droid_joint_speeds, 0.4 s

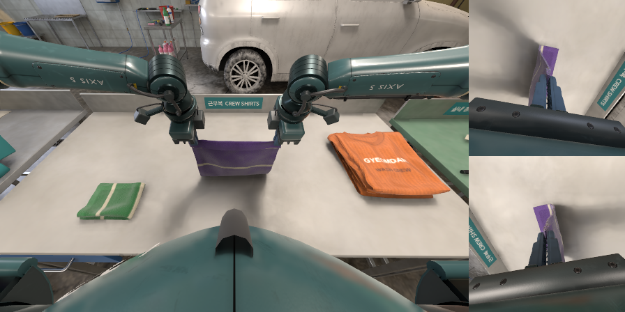R joints 109 38 -107 114 -95 75 -14, 461 -127 1069, 29 1 -96, -96 -1 -29, 4. L joints 113 35 -112 113 -92 72 -12, 462 118 1069, 29 0 -96, 96 1 29, 4. Torso joints 465. Base. Head 0 48. Camera 108 0 1392, 67 0 -74, 0 -100 0

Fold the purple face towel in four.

[-0.07, 0.07, -0.07, 0.33, -0.15, -0.02, 0.27, 1.00, -0.04, 0.04, -0.08, 0.33, -0.15, -0.05, 0.31, 1.00, 0.000, 0.000, 0.000, 0.000, 0.00, 0.00]
